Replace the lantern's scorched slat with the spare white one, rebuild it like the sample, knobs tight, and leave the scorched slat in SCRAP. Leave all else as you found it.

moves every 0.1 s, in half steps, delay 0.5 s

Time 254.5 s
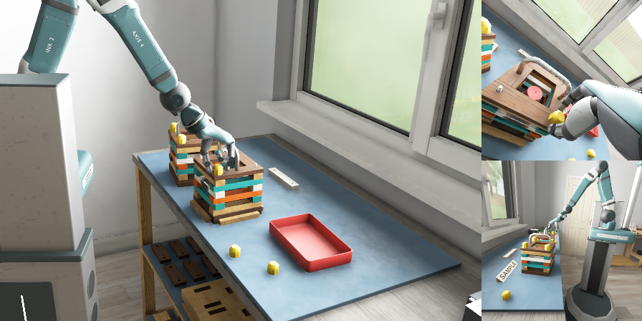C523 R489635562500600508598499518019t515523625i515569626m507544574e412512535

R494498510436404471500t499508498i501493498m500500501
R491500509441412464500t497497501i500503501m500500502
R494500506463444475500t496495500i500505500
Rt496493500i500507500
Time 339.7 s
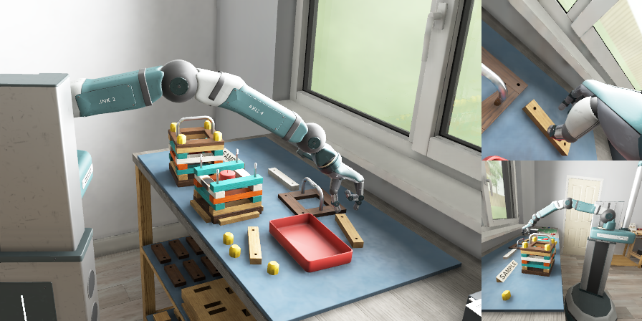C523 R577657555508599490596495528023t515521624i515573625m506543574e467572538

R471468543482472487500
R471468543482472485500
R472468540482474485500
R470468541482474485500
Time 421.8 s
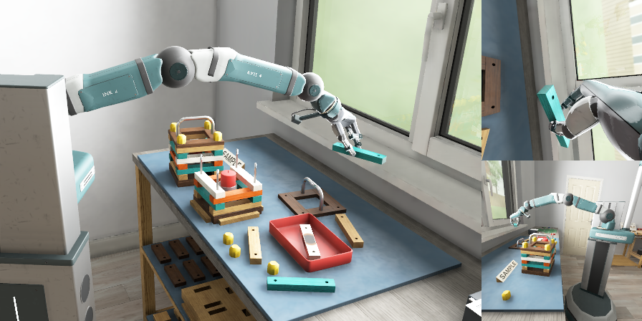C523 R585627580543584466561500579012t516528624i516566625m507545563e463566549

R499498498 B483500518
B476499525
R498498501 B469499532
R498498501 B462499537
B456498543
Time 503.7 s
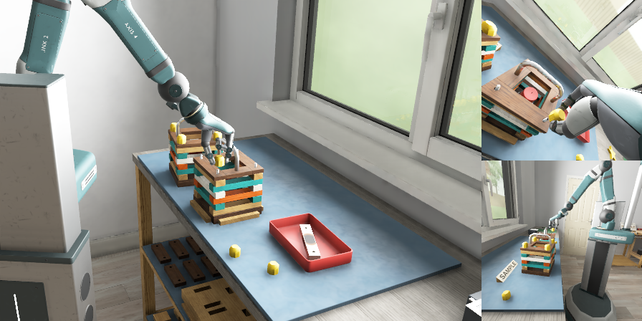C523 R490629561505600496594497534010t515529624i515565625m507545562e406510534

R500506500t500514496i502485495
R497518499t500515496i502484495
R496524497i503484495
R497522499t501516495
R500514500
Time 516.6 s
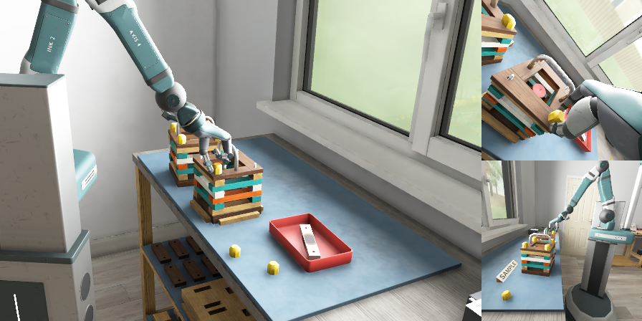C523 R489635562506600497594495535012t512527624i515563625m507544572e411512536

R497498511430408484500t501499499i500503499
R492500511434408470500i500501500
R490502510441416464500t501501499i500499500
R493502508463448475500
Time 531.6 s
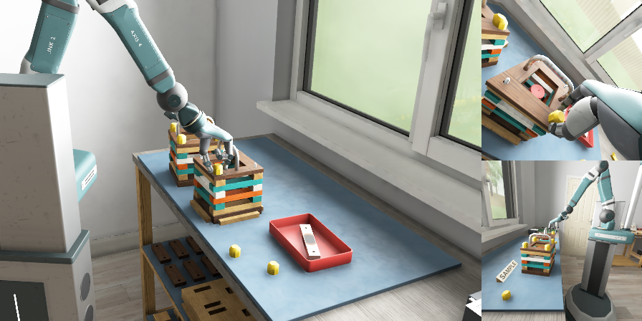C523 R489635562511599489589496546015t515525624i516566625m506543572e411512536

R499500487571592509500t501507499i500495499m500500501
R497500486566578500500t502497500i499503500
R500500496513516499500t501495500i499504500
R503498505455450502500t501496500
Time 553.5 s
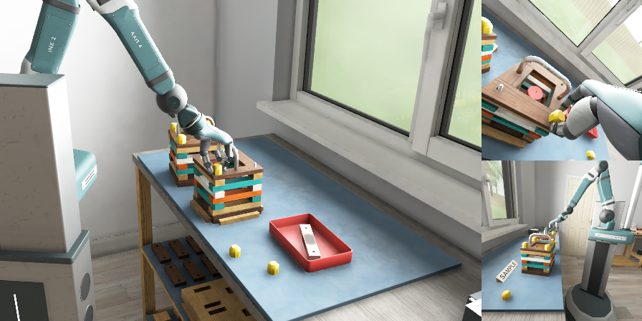C523 R489636562503600508598496518012t512527624i515563625m507544572e412512536

R492500511434408472500t501507500i500494500
R490502508445422466500t501507500i500494500
R499500503489484492500t500503499i500497499
R505498497536552524500t501511497i502488496m500500498
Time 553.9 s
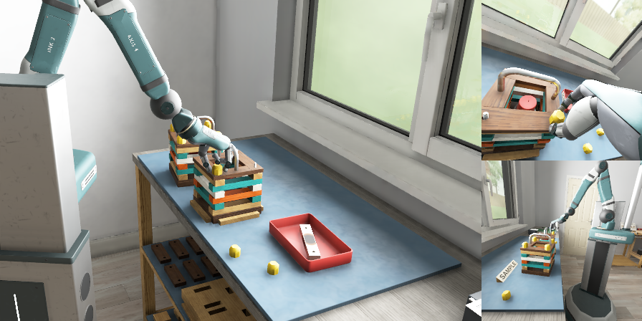C523 R489636562504598519600495503017t514524625i515568626m507544574e412512535

R507498492560586531500t501519494i503480493m500500497
R505498488567594523500t502517495i503484495m500500498
R500500488572592511500t501505499i500496499m500500501
R498500488566578500500t502497501i500503501m500500502
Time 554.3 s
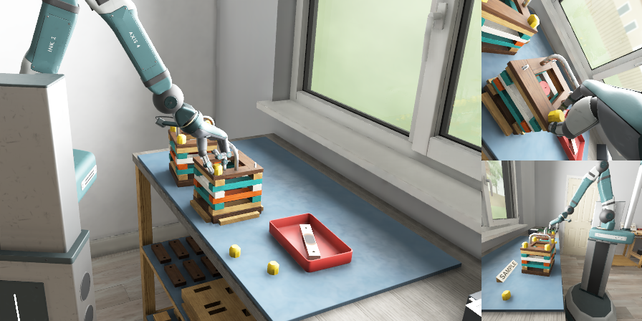C523 R489636562524595478576496565013t515526625i515565626m506543574e411512537

R500498496512516498500t502495500i499505500
R503496505457448501500t502494500i500505500
R502496512431416495500
R498500513430408484500t501507500i500495500
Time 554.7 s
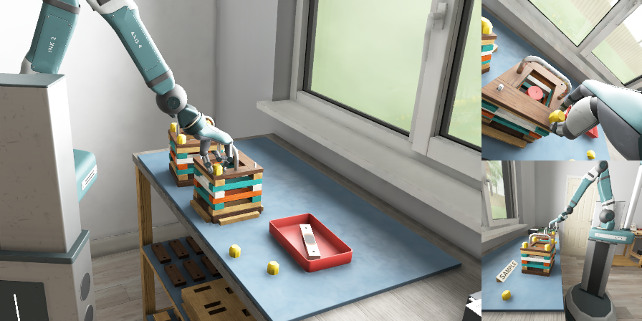C523 R489636562503600509598496517010t513528624i515563625m506543572e412512536

R492502511434408470500t501512500i500495500
R490502508445422466500t501509500i500494500
R499500503490484494500t500502499i500498499
R508498498536552524500t500509497i502488497m500500499
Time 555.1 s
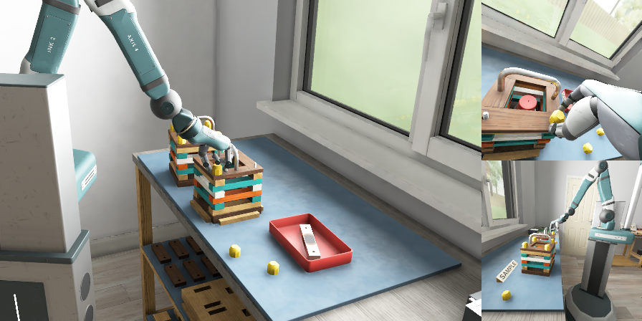C523 R489636562504598519600495503017t514523624i515567625m506543574e412512535

R510498492560586531500t501519494i503480493m500500497
R505498488568592524500t502518495i502483495m500500498
R499500487572592511500t501506499i500496499m500500501
R498500488566578500500t502498500i500503500
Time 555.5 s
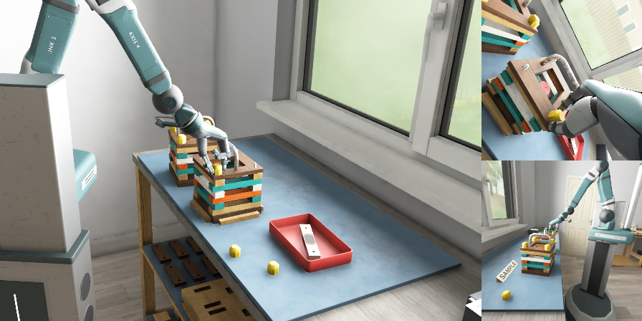C523 R488636562524595478576495565012t516528625i515566626m506543574e411512537

R498498496513516499500t502496500i500505500
R503496505457448501500t502495500i500506500
R501496511431416495500i500504500
R498500513430408484500t501499500i500503500
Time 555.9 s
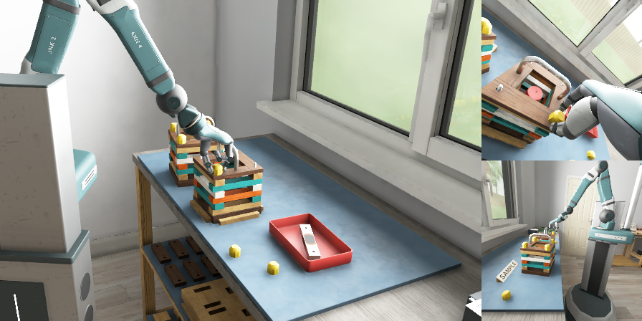C523 R489636562503600509598496517011t513527624i516562625m506543572e412512536

R492502511434408470500
R490504510441416464500t501501500
R492502507463448475500
Rt500501500
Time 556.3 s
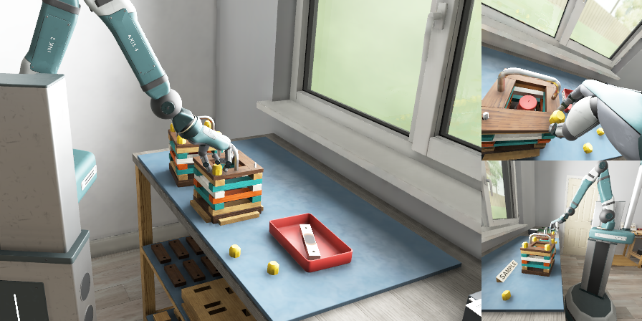C523 R489636562504598519600495503017t514524624i515567625m506543574e412512535

R498500501499498498500
R498500501500500500500
hold
Rt500506500i499494500
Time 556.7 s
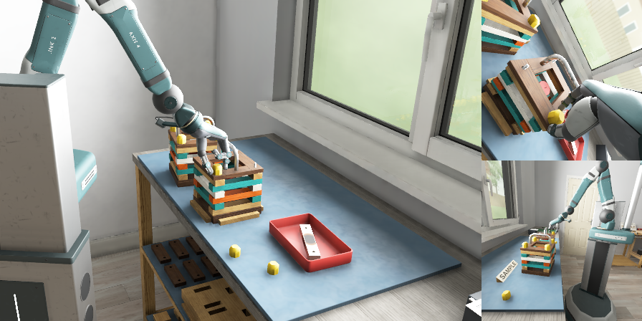C523 R489636562525594478575496566019t515522624i516570625m506543574e411512537

Rt500502500i500497500
R503500501505506504500t501510498i501490498m500500499
R505498497527536520500t502518495i503484495m500500497
R510498492548570533500t502525492i503479492
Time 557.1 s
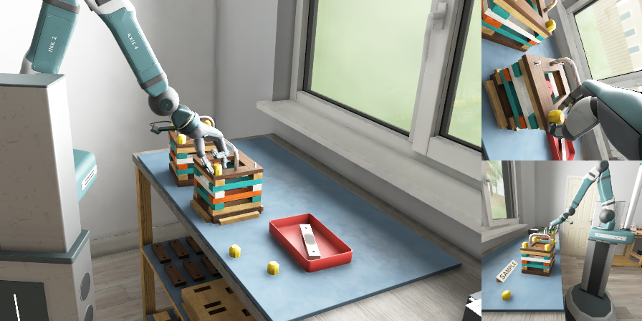C523 R488636563531592475569497572018t515523624i516570625m506543574e411512537

R509496491563588532500m500500497
R505496488567592523500t503518495i502484495
R502498487571592509500t502506499i501495499m500500501
R499500487565578498500t502498500i501501500
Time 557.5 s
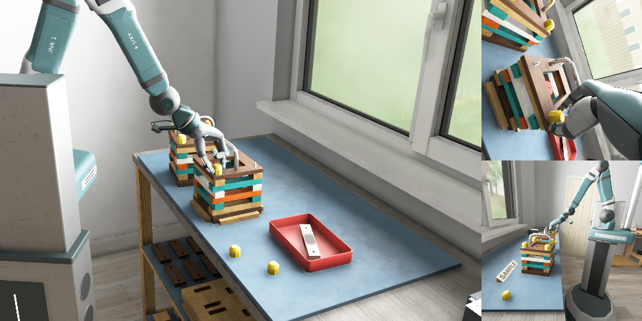C523 R488636563527593477573496569012t515527624i516565625m506543573e411512537

R501498497512516498500t501497500i500502500
R504496507457450501500
R501496511431416495500t501499500
R497498511430408484500i499498500m500500503
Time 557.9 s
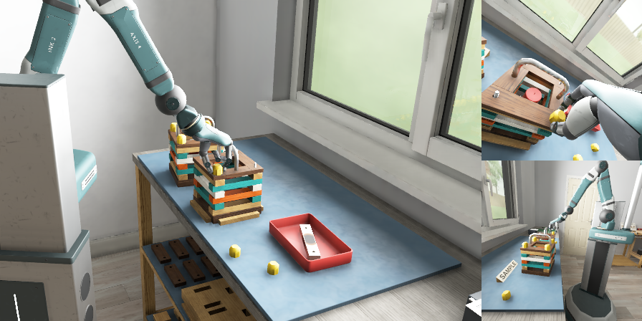C523 R489636562503599515600496509010t513528624i516564625m506543570e412512536

R492502511434408470500
R490504510445422466500
R497500504490484494500t501504500
R505498497537552525500t502514497i502489497m500500497
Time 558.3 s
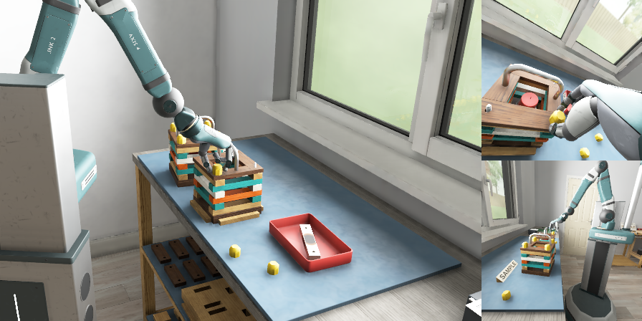C523 R489636562504599513599495512015t514525624i516566625m506543572e412512535

R509498491561584533500t502518496i502484495
R505498488567592523500t501512497i501489497m500500498
R499500487572592511500t501503499i500497499m500500501
R498502488564578501500t501497500i500503500m500500502
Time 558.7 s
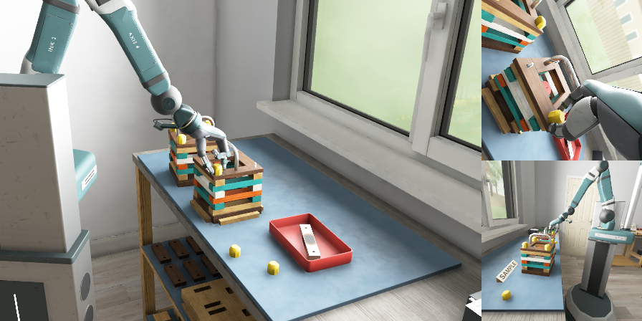C523 R488636563525594478575495566015t514525624i515566625m506543574e411512537

R500500496513516499500t501496500i500503500m500500502
R503496505457448501500
R501496511431416495500i500501500
R498498513430408484500t501506500i500497500
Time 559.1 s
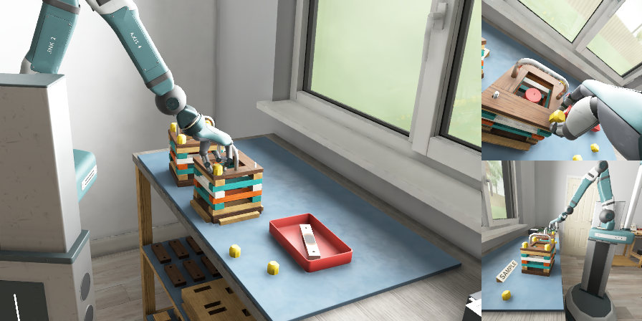C523 R489636562503599515600495509012t513527624i515564625m506543572e412512536

R492502511434408470500t501511500
R491502509445422466500
R499500503489484492500t500502499
R508498498536552524500t501510497i502487497m500500498
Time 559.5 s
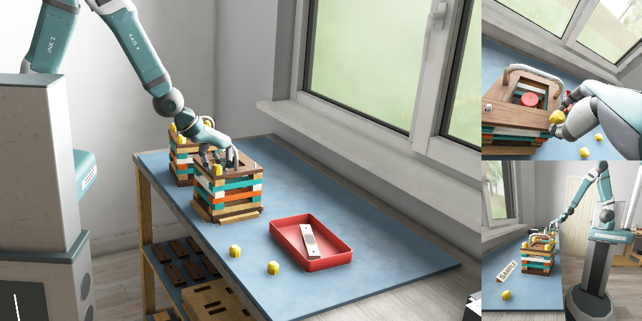C523 R489636562503599512599495512017t514523624i516567625m506543574e412512535

R510498492561584533500t502519493i503479492m500500497
R505498488568592524500t503516496i502486495m500500498
R499500487572592511500t501505499i500497499m500500501
R497500486566578500500t502498501i500504501m500500502
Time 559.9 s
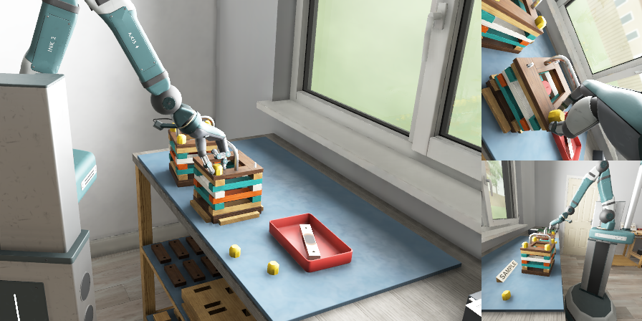C523 R488636562525594478575496566012t515528625i515566625m506543574e411512537

R500498496513516499500t502495501i500506501
R503496505457450501500m500500501
R501498511431416495500t500497500
R498500513430408484500
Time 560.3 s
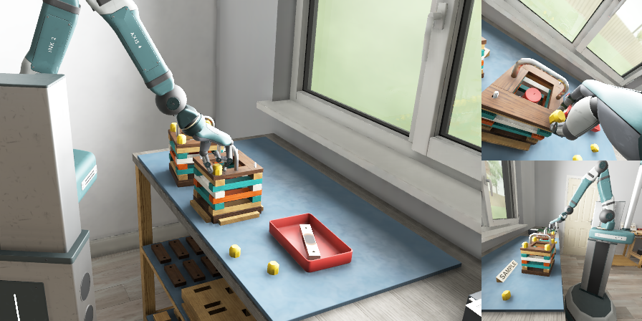C523 R489636562503599515600496509011t513527624i516563625m506543572e412512536

R492502511434408470500t500500499i499500500
R490502510441416464500t501501500
R492502507463448475500
hold
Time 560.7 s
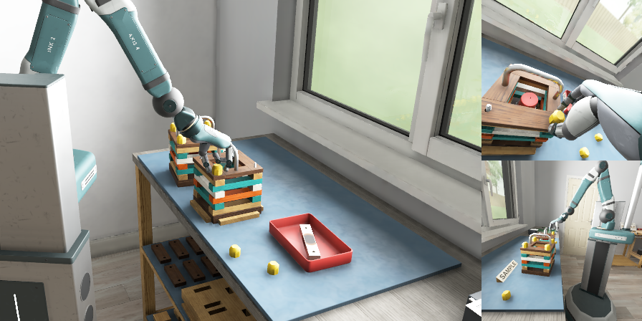C523 R489636562504599513599495512018t514523625i516569626m506543574e412512535

hold
R499500503500500500500
hold
R500500500t500506500i500494500
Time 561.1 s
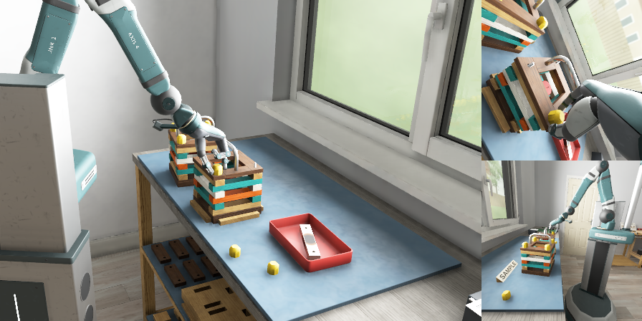C523 R488636563529593476571496570018t515523624i515570626m506543574e411512537

hold
Rt500503500i500493500
Rt500502499
Rt501511497i502490497m500500499
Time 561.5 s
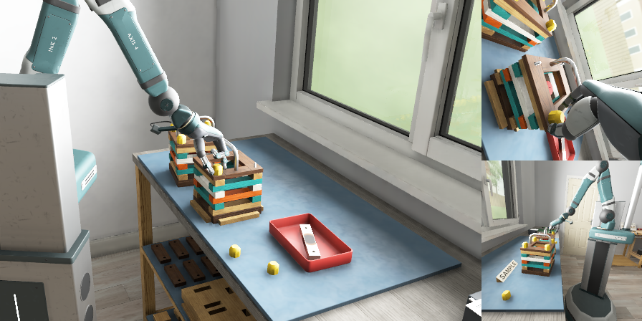C523 R488636563531592475569497573018t515524625i515570626m507543574e411512537

Rt502521494i503482493m500500497
Rt502527491i504476490
Rm500500497
R500498500504504503500t502526491m500500497
R504496498517524514500m500500497
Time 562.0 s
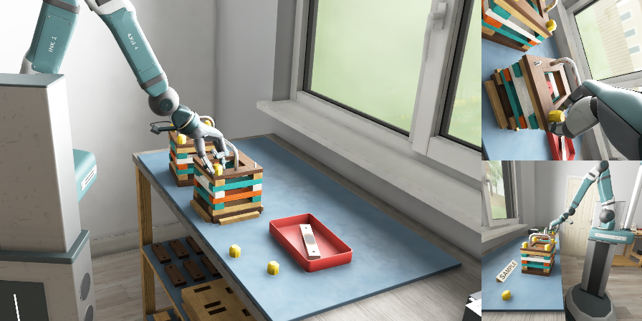C523 R488636563531592475569497572013t515526625i515565626m507543574e411512537

R505494497532546526500m500500497
R506494494539558526500
R505496493542562523500m500500497
R505496493543560515500
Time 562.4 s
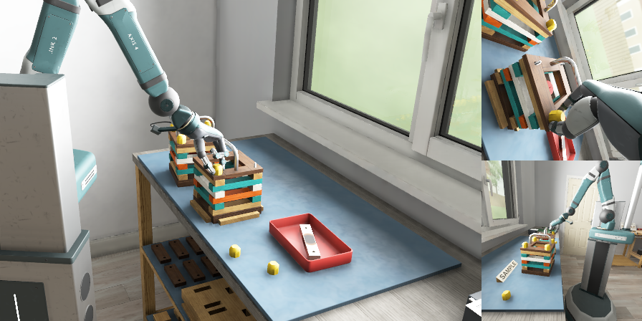C523 R488636563531592475569497572010t515528624i515563625m507544570e412512537

R502496492538554511500t504519494i503482494
R501496493525534504500t502507499i501494499m500500501
R501496497507510501500t501499500i500501500m500500502
R499496503482476496500t501496500i500503500
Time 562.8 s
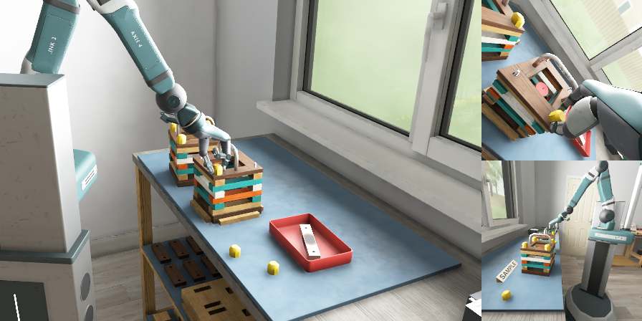C523 R489636562509599491590496544010t513528624i515563625m507544567e412512537

R498498505463448491500t501495500i500504500
R495500507456438486500t502496500i500505500m500500502
R493502508457438480500t502502500i500495500m499500507
R493502508461442474500t502502500i500494500
